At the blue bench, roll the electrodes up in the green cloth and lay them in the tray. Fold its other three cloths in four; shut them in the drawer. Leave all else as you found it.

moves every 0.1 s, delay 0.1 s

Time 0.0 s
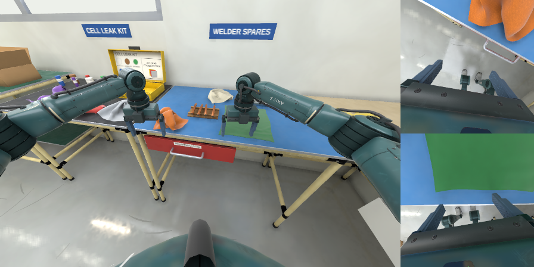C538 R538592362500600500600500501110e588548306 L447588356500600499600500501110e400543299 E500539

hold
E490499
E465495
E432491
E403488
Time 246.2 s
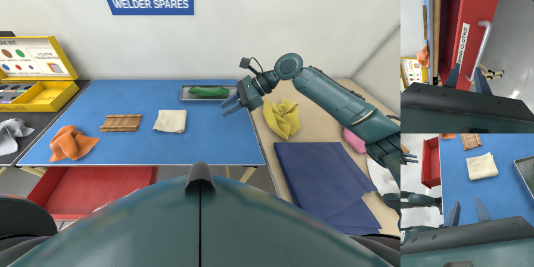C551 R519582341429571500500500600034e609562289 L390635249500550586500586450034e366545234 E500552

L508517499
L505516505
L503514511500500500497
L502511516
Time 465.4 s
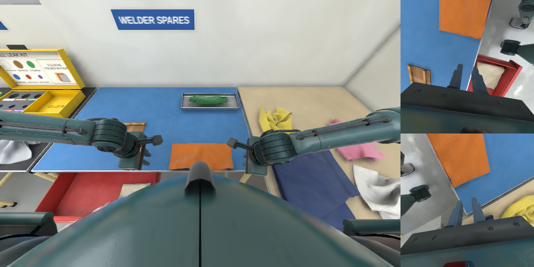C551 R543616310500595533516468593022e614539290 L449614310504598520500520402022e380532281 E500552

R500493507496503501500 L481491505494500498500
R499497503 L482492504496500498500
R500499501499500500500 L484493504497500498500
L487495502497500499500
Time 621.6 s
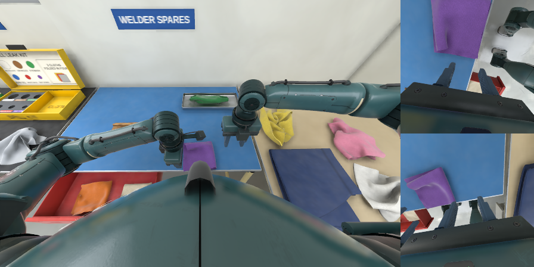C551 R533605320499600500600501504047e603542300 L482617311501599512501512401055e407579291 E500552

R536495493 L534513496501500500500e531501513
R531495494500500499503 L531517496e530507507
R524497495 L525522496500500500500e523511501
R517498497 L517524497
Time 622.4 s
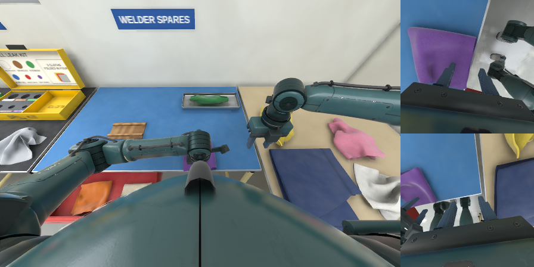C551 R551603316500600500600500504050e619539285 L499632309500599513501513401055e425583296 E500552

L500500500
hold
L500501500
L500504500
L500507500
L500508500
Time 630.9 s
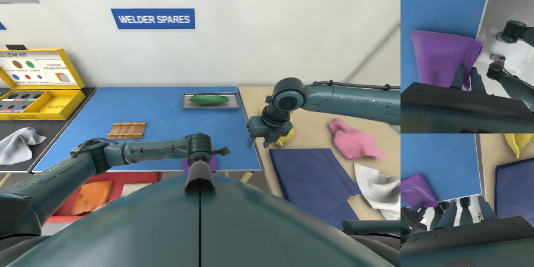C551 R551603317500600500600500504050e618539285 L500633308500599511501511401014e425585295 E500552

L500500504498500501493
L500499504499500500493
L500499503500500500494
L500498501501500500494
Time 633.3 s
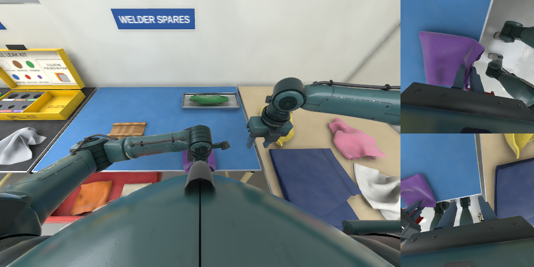C551 R551603317500600500600500504050e618539285 L500630310500600509501509400013e426583297 E500552

L500489506501500500500
L500486508502500500500
L500484508
L500484507
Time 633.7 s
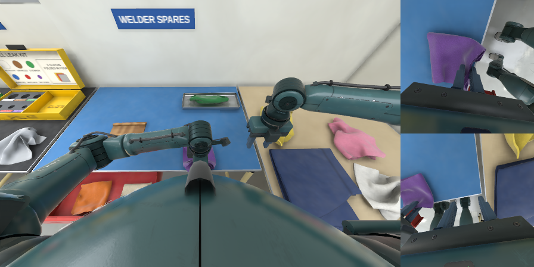C551 R551603317500600500600500504050e618539285 L500626312500599510501510401013e426581298 E500552

L500486506
L500487505
L500490504
L500494502
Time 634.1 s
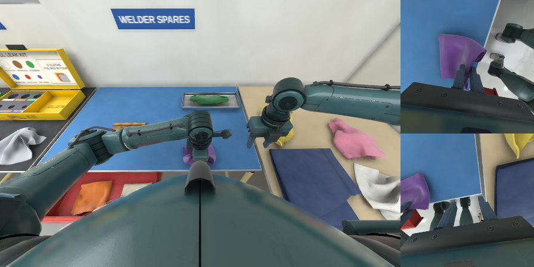C551 R551603317500600500600500504050e618539285 L500619315500599511501511401013e427578300 E500552

L500497501
hold
hold
hold
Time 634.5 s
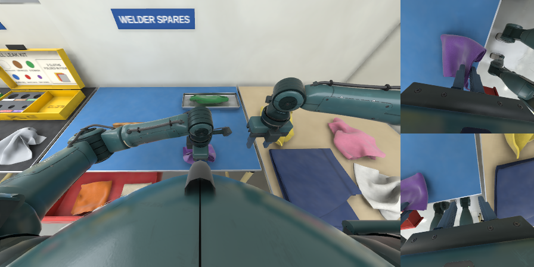C551 R551603317500600500600500504050e618539285 L500618315500599511501511401013e427577301 E500552

hold
L499494504e499492504
L498487508e497483509
L495481511e494476512
L491478510e491474511
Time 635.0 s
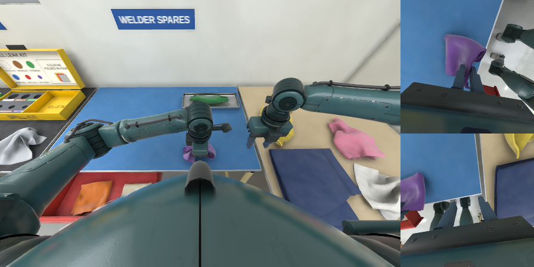C551 R551603317500600500600500504050e618539285 L499614318500599511501511401013e426574303 E500552

L487478506499500500500e487474508
L483479502498500500500e484481503
L478481500497500500500e480483500
L474483500497500500500e475478499
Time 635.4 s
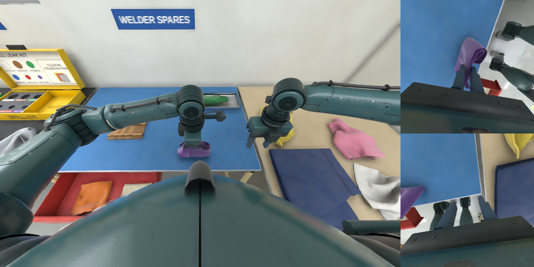C551 R551603317500600500600500504050e618539285 L493605320500600509501509400013e421564306 E500552

L471486500497500500500e472481495
L471490500e473489491
L471494500498500500500
L471497499
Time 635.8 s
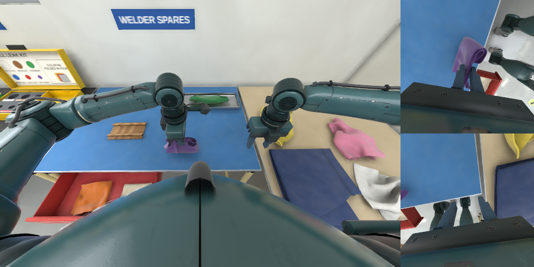C551 R551603317500600500600500504050e618539285 L479600320501600505501505400013e407557302 E500552

L471499498499500500500
L471499497499501499500
L470499496498500499500
L470499496
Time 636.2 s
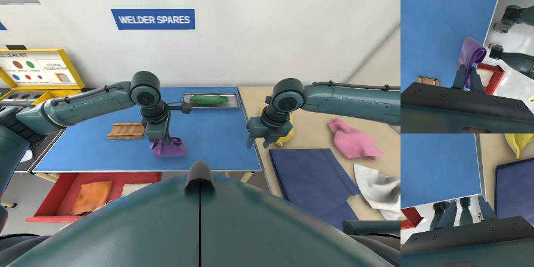C551 R551603317500600500600500504050e618539285 L468599319502600504501504400013e398556297 E500552

L470500495499500499500
L470499495
L470499494499500499500
L470500493498500499500
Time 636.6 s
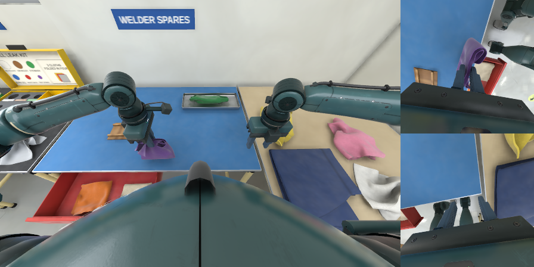C551 R551603317500600500600500504050e619539285 L455599317503600503501503400013e387554287 E500552

L470500493
L472499493499500499500
L473500492
L474500491499500499500
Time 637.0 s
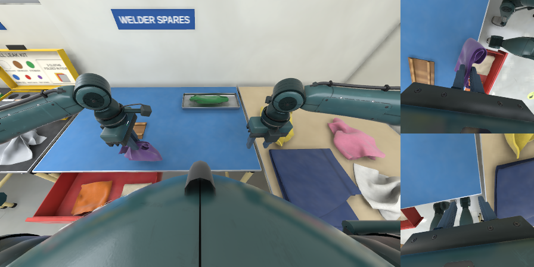C551 R551603317500600500600500504050e619539285 L443598313505600501501501400013e377551276 E500552

L473501489499500499500
L472501485499500498500
L472502482500500498500
L475503479500500498500
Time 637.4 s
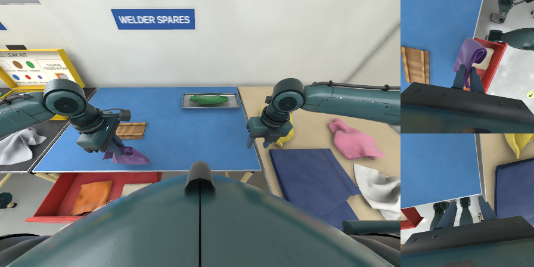C551 R551603317500600500600500504050e618539285 L431599308507600500501500400013e370547262 E500552

L481504479500500498500
L488505479500500498500
L495511479
L499517479501500499500
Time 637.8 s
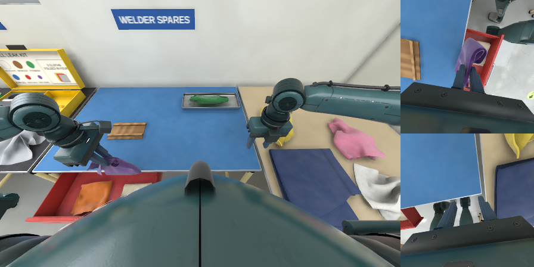C551 R551603317500600500600500504050e618539285 L424601299510599500501500400013e366541247 E500552

L500524481502500500500
L500527485503500500500
L500528493506500500500
L500527500508500500500
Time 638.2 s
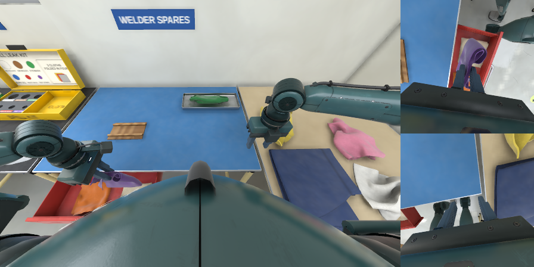C551 R551603317500600500600500504050e618539285 L424611291510599504501504400013e365538240 E500552

L500528502510500500500
L500528503511500500500
L500526503510500500500
L500522503509500500500
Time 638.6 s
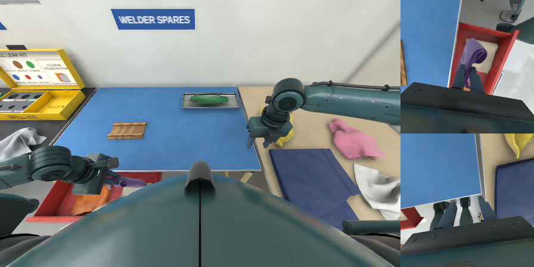C551 R551603317500600500600500504050e618539285 L424624292510598519501519402013e365539239 E500552

L500517503507500500500
L500512502504500500500
L500507501502500500500
hold
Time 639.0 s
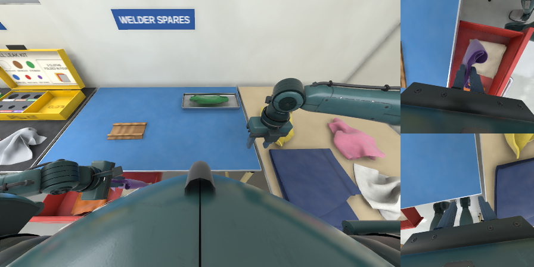C551 R551603317500600500600500504050e618539285 L424630293510596527501527404013e365541240 E500552

hold
hold
hold
hold
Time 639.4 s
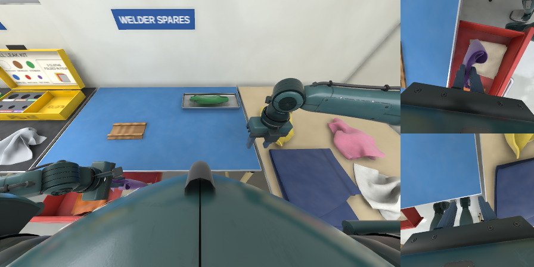C551 R551603317500600500600500504050e618539285 L424631293510596527501527404013e365541240 E500552

hold
hold
hold
hold
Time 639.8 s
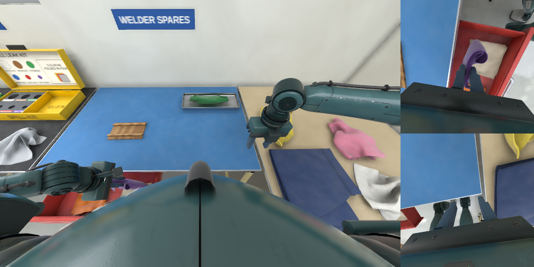C551 R551603317500600500600500504050e618539285 L424631293510596527501527404013e365541240 E500552

hold
hold
hold
hold
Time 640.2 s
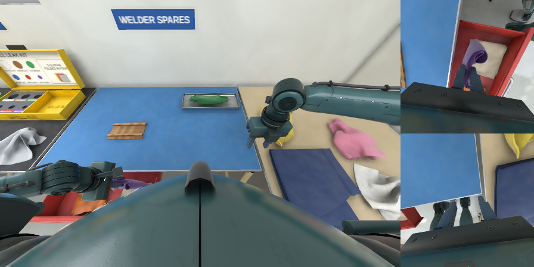C551 R551603317500600500600500504050e618539285 L424631293510596527501527404013e365541240 E500552

hold
hold
hold
L500500501502500500500
L500501502505500501500
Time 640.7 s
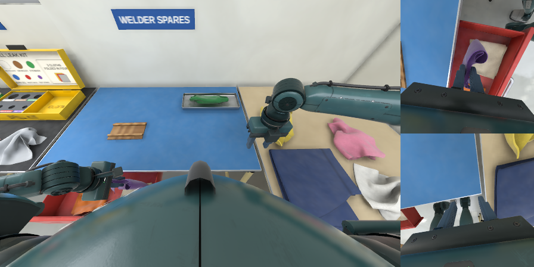C551 R551603317500600500600500504050e618539285 L424631294510596528501528404013e365541240 E500552

L500502502508500501500
L501502503510499501500
L500502504511499501500
L500502504511499501500
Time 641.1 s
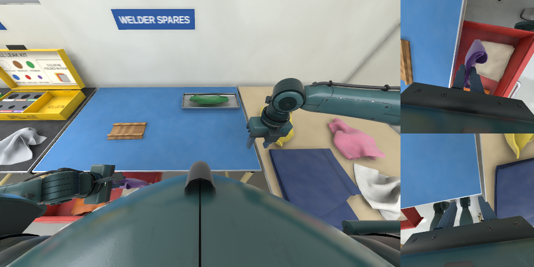C551 R551603317500600500600500504050e618539285 L424632295508591541501541409013e365541240 E500552

L500501504511500501500
L500501504511500501500
L500502504511499501500
L500502504510499501500
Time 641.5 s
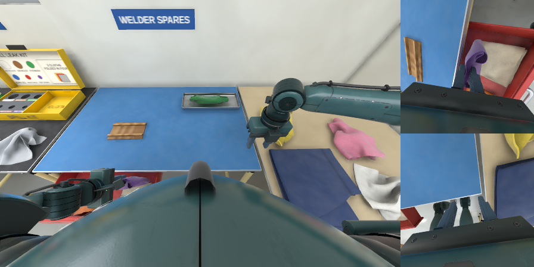C551 R551603317500600500600500504050e618539285 L424632296507584554501554416013e365542240 E500552

L500501504509499501500
L500501503508500501500
L500501502507500501500
L500500501505500501500
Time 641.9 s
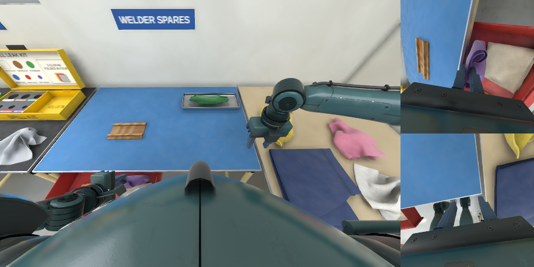C551 R551603317500600500600500504050e618539285 L424633298505576564501564423012e366545241 E500552

hold
hold
hold
hold
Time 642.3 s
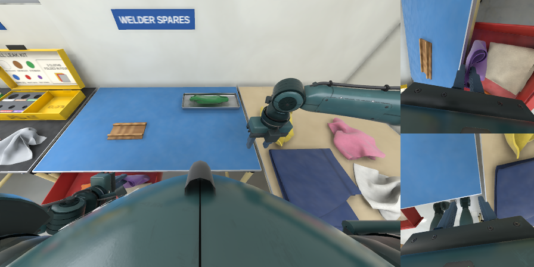C551 R551603317500600500600500504050e618539285 L424633298505574567500567425012e366546241 E500552

hold
hold
hold
hold
L497499500498497499500
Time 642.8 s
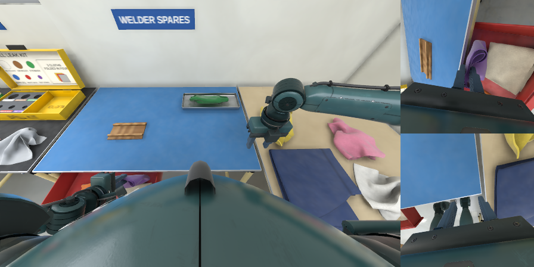C551 R551603317500600500600500504050e618539285 L424633298505574567500567425012e366546241 E500552

L494498499496494499500
L490496497494491498500
L488495496492490498500
L488494496490489498500
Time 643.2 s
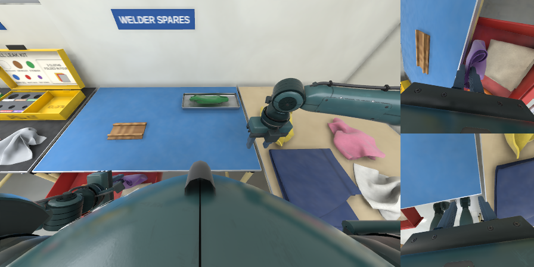C551 R551603317500600500600500504050e618539285 L420631297499580560511560421012e365543240 E500552

L488495496490488498500
L488496495490488498500
L489496495491488498500
L490497495491488498500
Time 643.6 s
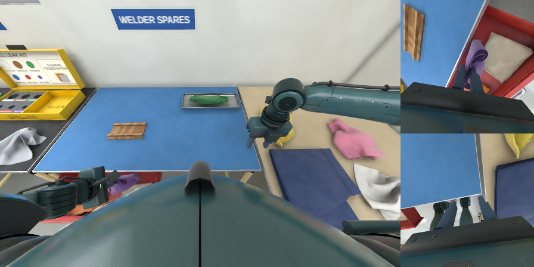C551 R551603317500600500600500504050e618539285 L416629295493587549525549417012e365540238 E500552

L490498495491488498500
L492500496492487498500
L492500496493487498500
L492501496495486497500
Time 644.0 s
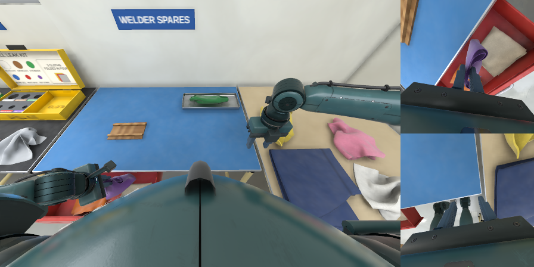C551 R551603317500600500600500504050e618539285 L412629293488592536542538418012e365539238 E500552

L492501496496485497500
L493501496496485497500
L493500497496486498500
L493500497497486498500
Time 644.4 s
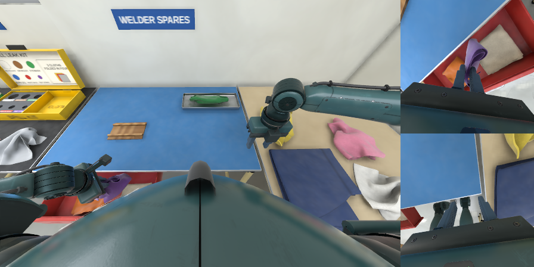C551 R551603317500600500600500504050e618539285 L409629291485595527561530427012e365538238 E500552

L494500497497485497500
L495500496497485497500
L496501496496486498500
L497501497496486498500
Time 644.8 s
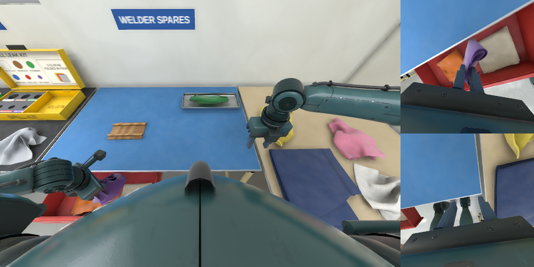C551 R551603317500600500600500504050e618539285 L406629290484597519577525441012e365538238 E500552

L498500497497485498500
L499500497499485500500
L498501498500485502500
L499501498501485503500
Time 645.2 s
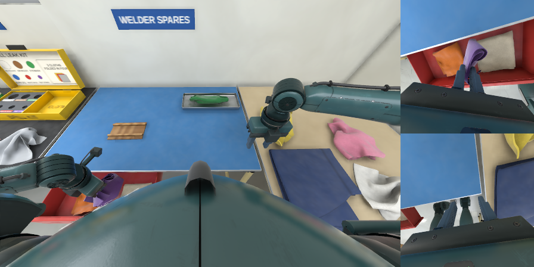C551 R551603317500600500600500504050e618539285 L406629289481597512588522458012e365539239 E500552

L499501498501485503500
L500502497501485503500
L500502498501486503500
L500502498500487503500
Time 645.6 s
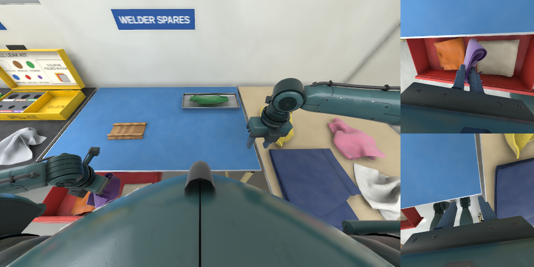C551 R551603317500600500600500504050e618539285 L405630288474596509594527479010e366543242 E500552

L500501498500488503495
L501501499501491502495
L501501499501494501495
L500500499500497501495
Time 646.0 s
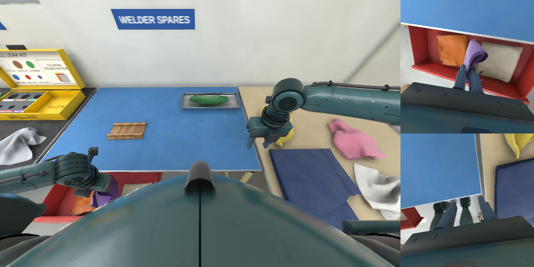C551 R551603317500600500600500504050e618539285 L405630287470595505595530495005e366546245 E500552

L500500500
hold
hold
hold
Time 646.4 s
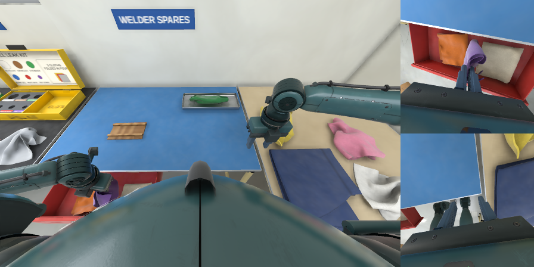C551 R551603317500600500600500504050e618539285 L405631287469595505595531496005e366547246 E500552

hold
hold
hold
hold
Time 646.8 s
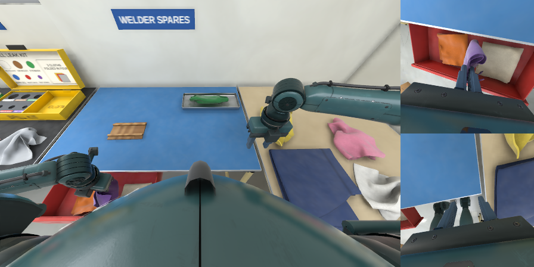C551 R551603317500600500600500504050e618539285 L405631287469595505595531496005e366547246 E500552

hold
hold
hold
hold
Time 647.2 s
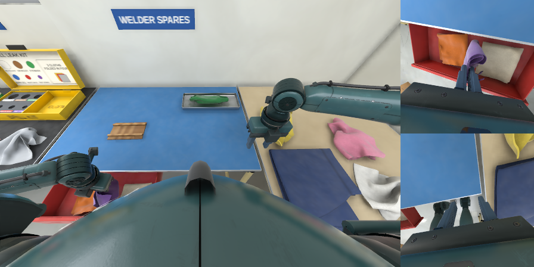C551 R551603317500600500600500504050e618539285 L405631287469595505595531496005e366547246 E500552

hold
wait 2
L501503500500500501500
L503506500501500503500
L505509500501500505500e503512513
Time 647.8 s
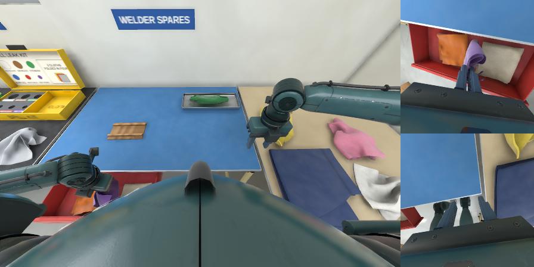C551 R551603317500600500600500504050e618539285 L406631287468595505595532496005e367548246 E500552

L507511500501501506500
L509510501501501505500
L510510499501501504500
L511508498501501503500
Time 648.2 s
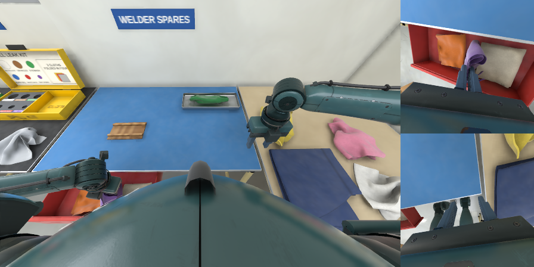C551 R551603317500600500600500504050e618539285 L409635287461592507592539496005e369554252 E500552

L513507498500501503500
L514507498500500503500
L514507498500500502500
L514507497500502500500
